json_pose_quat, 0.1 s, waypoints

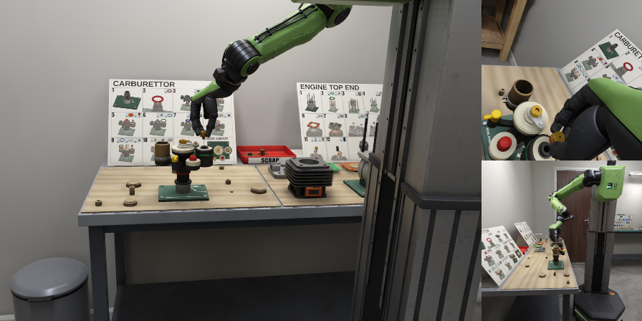R 292 -406 173, 2 0 -100, 76 -65 2, 9, tips 15 33 124, 24 58 126, 7 57 125, -10 43 55. Base. Camera 221 719 414, -2 -96 -27, -100 1 4
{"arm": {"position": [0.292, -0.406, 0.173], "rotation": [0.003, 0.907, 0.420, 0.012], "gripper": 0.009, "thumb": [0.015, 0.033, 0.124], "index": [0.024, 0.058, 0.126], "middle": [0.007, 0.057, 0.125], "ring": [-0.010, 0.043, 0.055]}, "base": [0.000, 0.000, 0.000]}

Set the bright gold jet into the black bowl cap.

{"arm": {"position": [0.289, -0.406, 0.169], "rotation": [0.004, 0.908, 0.419, 0.012], "gripper": 0.000, "thumb": [0.016, 0.043, 0.121], "index": [0.023, 0.053, 0.124], "middle": [0.006, 0.052, 0.123], "ring": [-0.011, 0.043, 0.056]}}
